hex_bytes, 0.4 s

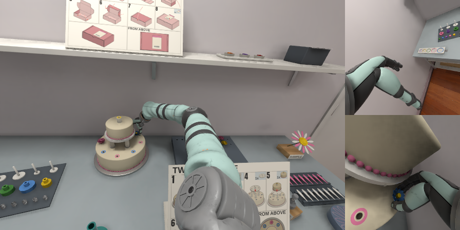R -167 510 687, -1 100 0, -85 0 53, 30, tips 13 17 105, 20 59 105, 5 60 105. L -486 108 -273, 0 100 0, 91 0 -41, 81, tips 13 10 103, 18 -89 104, 3 -90 105. Base. Head -66 27. Camera 615, 4 48 88, 100 -8 0

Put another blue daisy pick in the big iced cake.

80080080080080080099F8047CD8097FB826809800824803800800800800800800000800800800800800800800800800800800800800800
